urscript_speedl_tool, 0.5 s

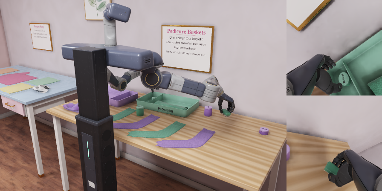R 513 648 1559, 0 100 0, 98 0 20, 27, tips 16 25 124, 20 67 125, 4 67 125, -12 67 122, -28 64 109. L 83 642 2032, 3 100 4, -55 5 -83, 58, tips 15 -11 124, 21 -83 125, 4 -84 125, -12 -83 122, -27 -86 110. Base. Camera 751, -1 32 95, 100 2 0

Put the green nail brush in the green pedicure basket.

speedl(in_tool([0.027, -0.028, -0.012, 0.00, 0.00, -0.10]), a=5) # right
rq_move(223) # right
set_thumb([0.000, 0.000, 0.000]) # right
set_index([0.000, 0.000, 0.000]) # right
set_middle([0.000, 0.000, 0.000]) # right
set_ring([0.000, 0.000, 0.000]) # right
set_little([0.000, 0.000, 0.000]) # right
speedl(in_tool([0.009, 0.038, -0.008, -0.01, -0.02, 0.02]), a=5) # left
rq_move(69) # left
set_thumb([0.000, 0.016, 0.000]) # left
set_index([0.000, -0.016, 0.000]) # left
set_middle([0.000, -0.016, 0.000]) # left
set_ring([0.000, -0.016, 0.000]) # left
set_little([0.000, -0.008, -0.002]) # left
set_base([0.000, 0.000, 0.000])
